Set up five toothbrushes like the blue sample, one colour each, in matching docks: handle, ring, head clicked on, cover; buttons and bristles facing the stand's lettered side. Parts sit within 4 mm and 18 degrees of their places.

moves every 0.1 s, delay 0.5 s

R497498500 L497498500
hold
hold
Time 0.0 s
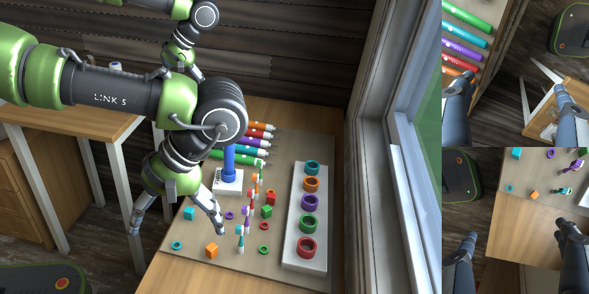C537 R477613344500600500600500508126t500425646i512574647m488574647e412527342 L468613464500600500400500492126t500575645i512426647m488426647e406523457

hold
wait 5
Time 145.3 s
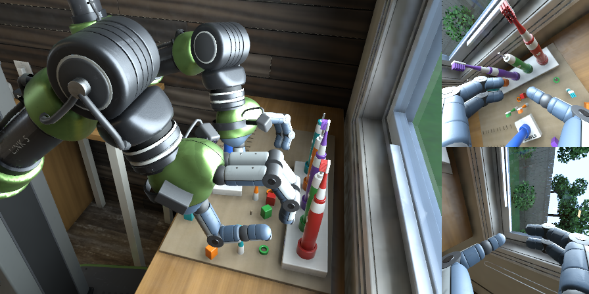C537 R511570308588543479542410494029t500476629i512523631m488523631e399577336 L521601373563577506446549431033t500525629i512475630m488475631e430576432

L497527490487472515500
L498529489487473516500
L499532488488473516500
L501536487488473517500
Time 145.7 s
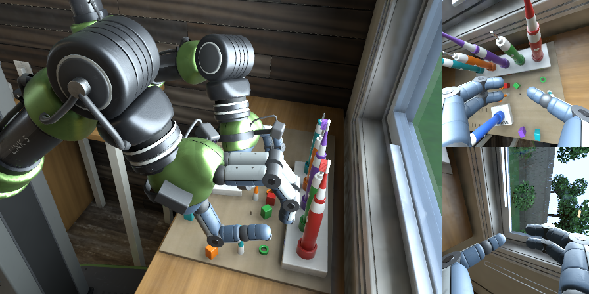C537 R511570308588543479542410494029t500476629i512523631m488523631e399577336 L519608371550586512463534414033t500525629i512475630m488475631e432575431

L503541486488474517500
L504549486488475516500
L505553486489478514500
L504550490492484511500
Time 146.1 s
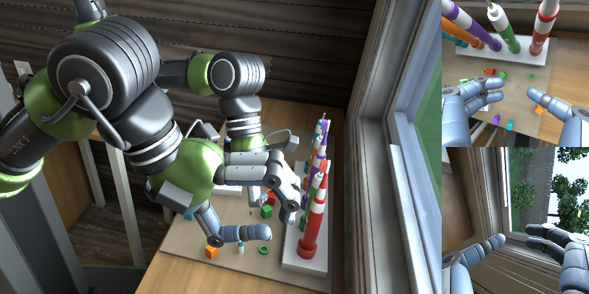C537 R511570308588543479542410494029t500476629i512523631m488523631e399577336 L518617367530595512487516402033t500525629i512475630m488475631e435574429

L502540494495490507500
L500525498
L499512499
hold
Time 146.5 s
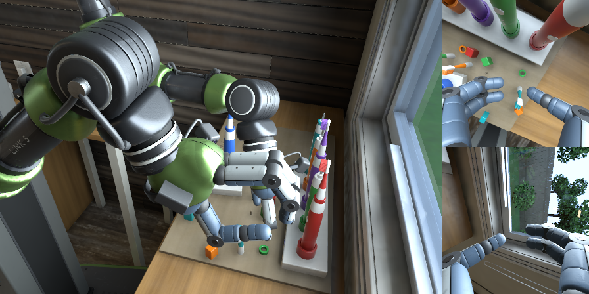C537 R511570308588543479542410494029t500476629i512523631m488523631e399577336 L518631362509599505514504401033t500525629i512475630m488475631e441572426

hold
hold
L499507501t500496500i500504500m500504500
L499515501499500499500t500498500i500501500m500502500
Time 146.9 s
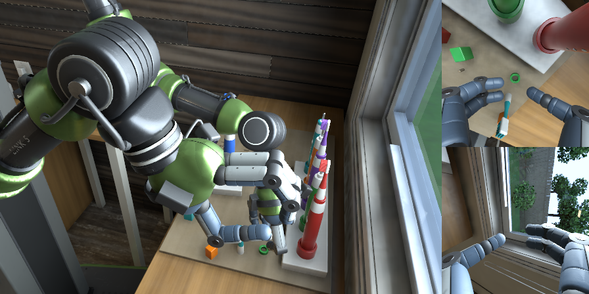C537 R511570308588543479542410494029t500476629i512523631m488523631e399577336 L519644360500600500526500403033t500525629i512475630m488475631e444570424

L499520501t500495498i500504499m500504498
L499519501t500499500i500501500m500501500
L500516501t500495498i500504499m500504499
L500512501t500500502i500502501m500501501
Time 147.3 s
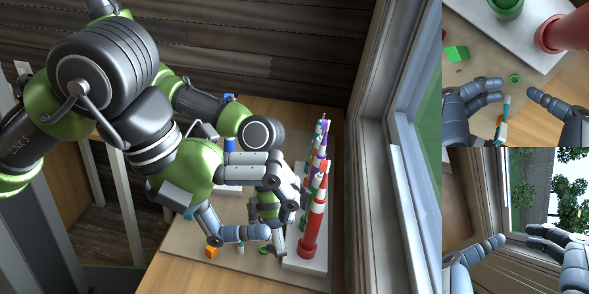C537 R511570308588542479542410494029t500476629i512523631m488523631e399577336 L519644360500600500526500403033t500525629i512475630m488475631e444570424

L499508501t500497499i500503499m500503499
Lt500501502i500500501m500500501
hold
hold
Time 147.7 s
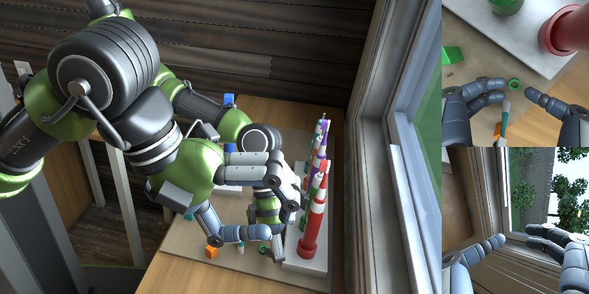C537 R511570308588543479542410494029t500476629i512523631m488523631e399577336 L519650360500600499526499403026t500521628i512478630m488479630e445570423

Lt500502501
hold
Lt500496501i500505500m500505500
hold
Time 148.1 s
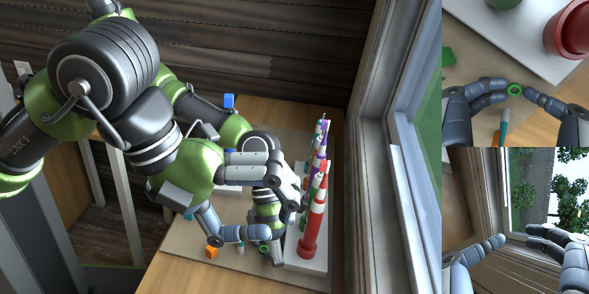C537 R511570308588542479542410494029t500476629i512523631m488523631e399577336 L519653360501600499526499403022t500520629i512480630m488480631e446570423

Li500505500m500505500
Lt500495500i500505500m500505500
R499499501 Lt500494500i500505500m500505500
Lt500497500i500505500m500506500
Lt500498499i500501499m500501499
Lt500496497i500503498m500502498
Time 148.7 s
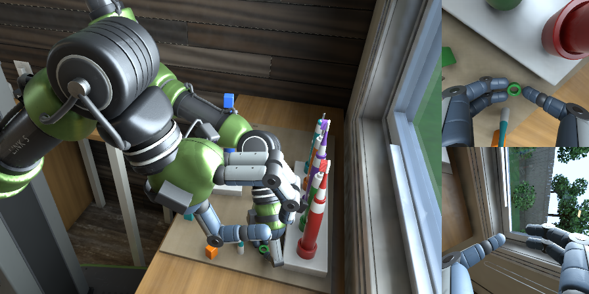C537 R511570308588543479542410494029t500476629i512523631m488523631e399577336 L519652360501600499526499403017t500518630i512484631m488484631e446570423

L498497502
L498488502501499500500i500503498
L497474502
L495460503500497500500
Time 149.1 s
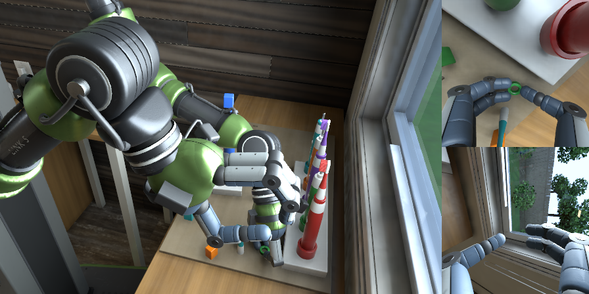C537 R511570308588542479542410494029t500476629i512523631m488523631e399577336 L519652360501600499526499403012t500516631i512486632m488487632e446570423

L493448506500496500500
L490440510500496500500
L491434513500496500500
L494432516500496501500
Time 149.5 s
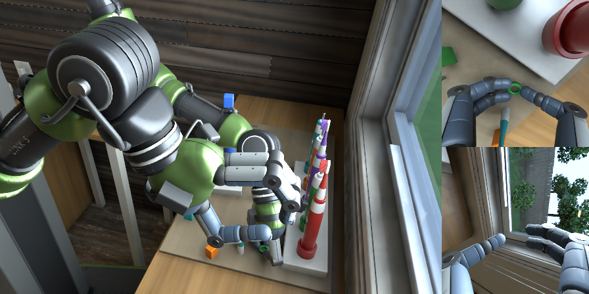C537 R511570308588543479542410494029t500476629i512523631m488523631e399577336 L519651360501600499526499403011t500515629i512486631m488487631e445570424

L499432517500496501500
L506432517501496501500
L514434517501495500500
L523437516501494500500
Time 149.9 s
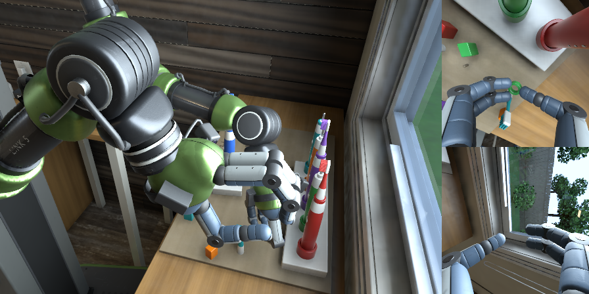C537 R511570308588542479542410494029t500476629i512523631m488523631e399577336 L517635362501600499530499405011t500514629i512486631m488487631e439573428

L533445514500492500500t500499500i500504497m500503498
L544455511500491500500
L550472508500491500500
L553491505500491500500
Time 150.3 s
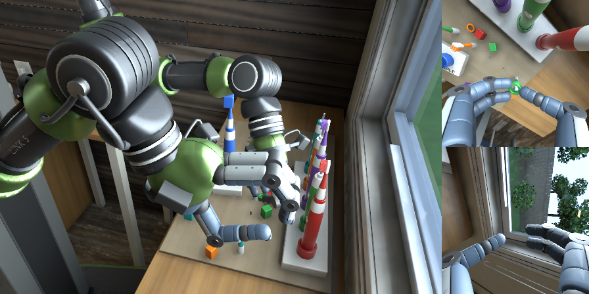C537 R511570308588542479542410494029t500476629i512523631m488523631e399577336 L517613367501600499534499406011t500514629i512486631m488487631e440573429

L546508502500492500500
L534518500500494500500
L520519500
L509513500
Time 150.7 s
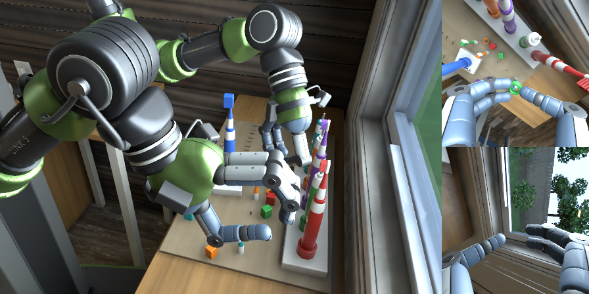C537 R511570308588542479542410494029t500476629i512523631m488523631e399577336 L528596371501600499542499409011t500515629i512486631m488487631e450568425

hold
hold
hold
hold
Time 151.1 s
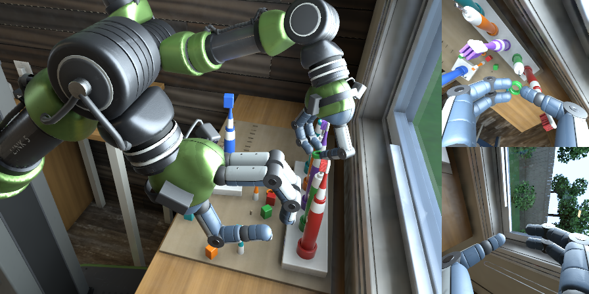C537 R511570308588543479542410494029t500476629i512523631m488523631e399577336 L543598371500600500549500413012t500516629i512486630m488487630e459564423

L499499501502500501500
L498499501505500502500
L498499501506500503500
L498500500507500503500
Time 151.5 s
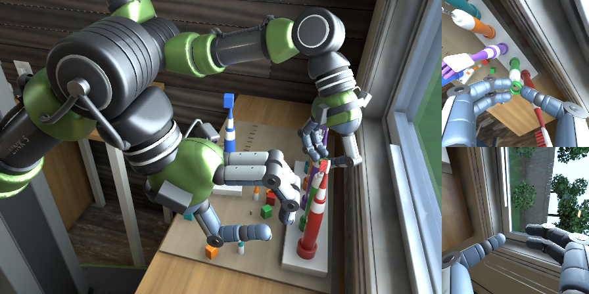C537 R511570308588542479542410494029t500476629i512523631m488523631e399577336 L545600371500600500550499413012t500516629i512486630m488487630e459564423

L498505501
L499510500
L499514501
L499515501
L499513501
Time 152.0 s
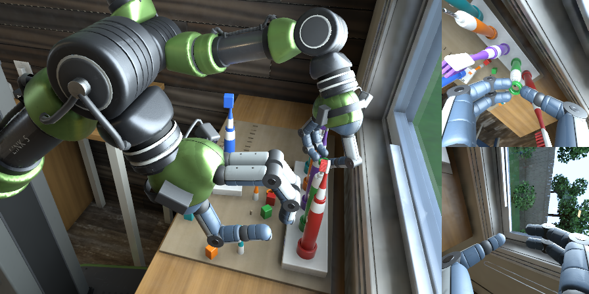C537 R511570308588543479542410494029t500476629i512523631m488523631e399577336 L544600372498600504550505413012t500516629i512486630m488487630e461562421

L499511501
L499508501500500500500
L499507501
hold
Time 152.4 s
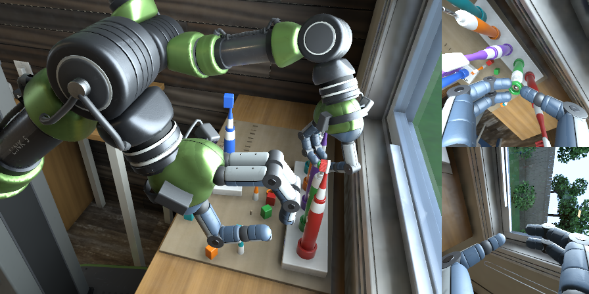C537 R511570308588543479542410494029t500476629i512523631m488523631e399577336 L544604372497600508550508414012t500516629i512486630m488487630e461562421

hold
hold
hold
L499500500t500498499i500501499m500501499
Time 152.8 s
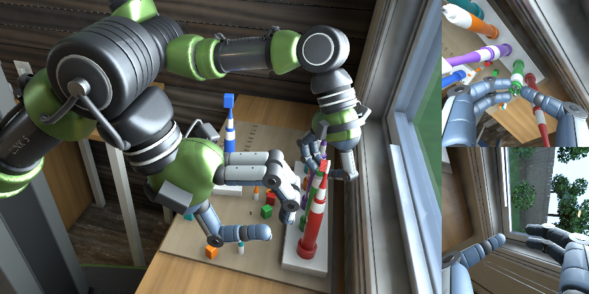C537 R511570308588543479542410494029t500476629i512523631m488523631e399577336 L544607372497600508550508414012t500516629i512486630m488487630e461562421

Lt500499500i500500501m500500501
Lt500502500i500498500m500498500
Lt500503500i500497500m500497500
Lt500505500i500496500m500496500
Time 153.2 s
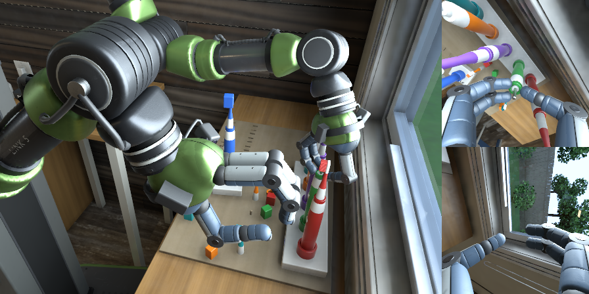C537 R511570308588543479542410494029t500476629i512523631m488523631e399577336 L544608372497600508550508414012t500516630i512487630m488487630e461562421

Lt500508500i500492500m500491500
Lt500507500i500492500m500491500
hold
hold
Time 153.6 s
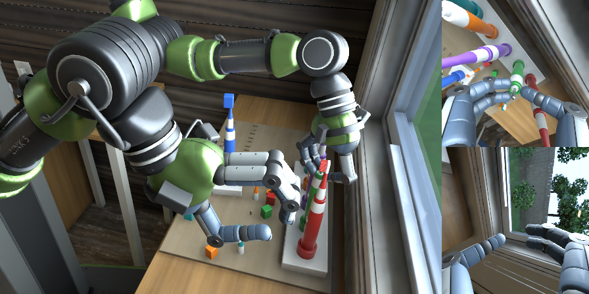C537 R511570308588543479542410494029t500476629i512523631m488523631e399577336 L544608371497600508550509414014t500517630i512485631m488486631e461562421

hold
L499494501
L499484501
L498475502
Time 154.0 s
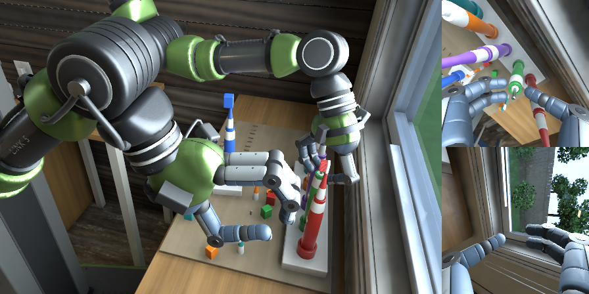C537 R511570308588542479542410494029t500476629i512523631m488523631e399577336 L544608371497600508550508414029t500524630i512478631m488478631e461562421

L498470502
L494468508
L489468518499502500500
L481473531498503500500
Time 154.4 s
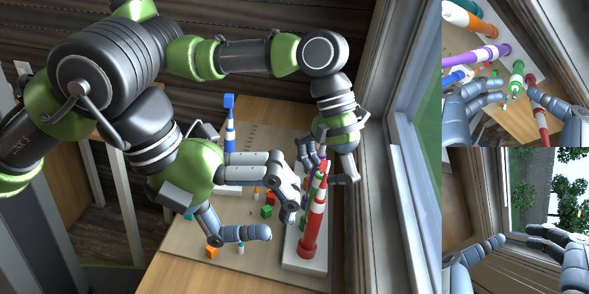C537 R511570308588543479542410494029t500476629i512523631m488523631e399577336 L544607371497600508550508414032t500525630i512476631m488476631e461562421

L474484544497504499500
L470499552497504499500
L469516555
L471530553498503500500
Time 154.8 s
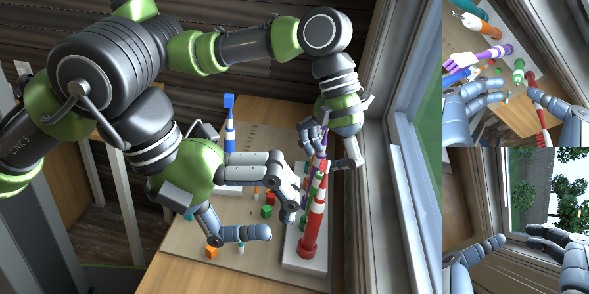C537 R511570308588543479542410494029t500476629i512523631m488523631e399577336 L543597373497600507549508413032t500525630i512476631m488476631e461562421

L473541549498503500500
L476549544
L479554540499502500500
L481558534499502499500
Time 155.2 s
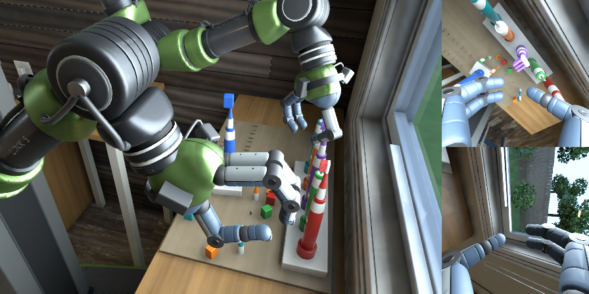C537 R511570308588542479542410494029t500476629i512523631m488523631e399577336 L535595388499600504546504411032t500525630i512476631m488476631e452569430

L484560530499502499500
L487556523499502499500
L491547516498503499500
L494534509
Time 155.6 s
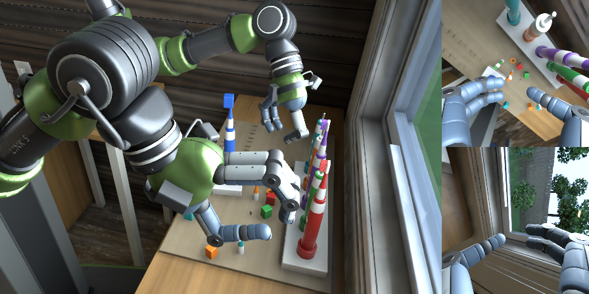C537 R511570308588542479542410494029t500476629i512523631m488523631e399577336 L527609403499600502543503410032t500525630i512476631m488476631e439574438

hold
hold
hold
hold
